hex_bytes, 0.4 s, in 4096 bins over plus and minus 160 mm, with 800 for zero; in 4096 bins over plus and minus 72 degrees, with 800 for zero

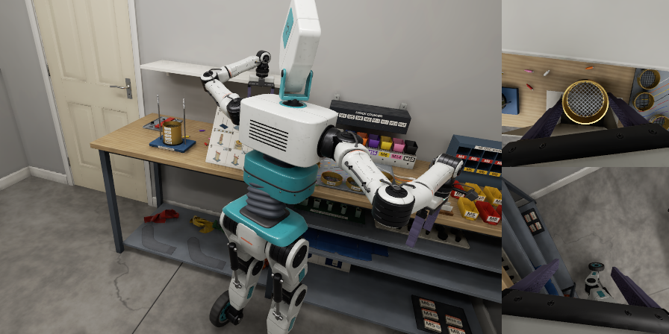R 609 637 810, 0 100 0, -75 0 -66, 128. L 82 487 1639, 1 100 0, 100 -1 -5, 104. Base. Camera 750, 3 46 89, 100 -7 0

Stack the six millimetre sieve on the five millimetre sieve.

80080080080080080000093938592F80080080046C800800800
